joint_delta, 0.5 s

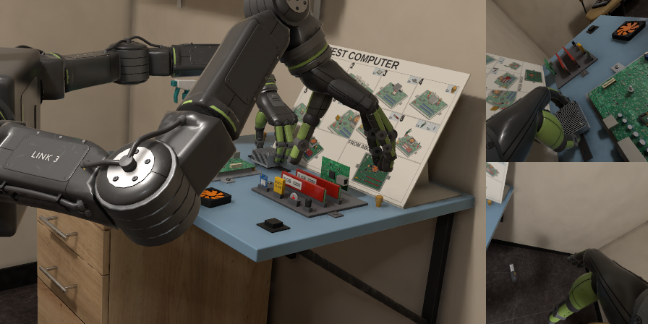R joints 91 43 -51 95 -115 104 -141, 538 -241 994, 0 0 -100, 100 0 0, 96, tips 15 -12 123, 21 106 124, 4 106 125, -13 107 122, -28 104 102. L joints 92 54 -88 49 123 -78 -68, 571 412 810, -1 0 -100, -49 87 0, 53, tips 15 -13 124, 24 -81 125, 6 -81 125, -10 -40 59, -21 -40 53. Torso joints 228. Base. Camera 271 -1140 1253, 15 95 -28, 99 -13 7

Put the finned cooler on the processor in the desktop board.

R502500501500501502500500 L572548476581500474557485t501483498i499509499m500510498r500499499l500499499 T499
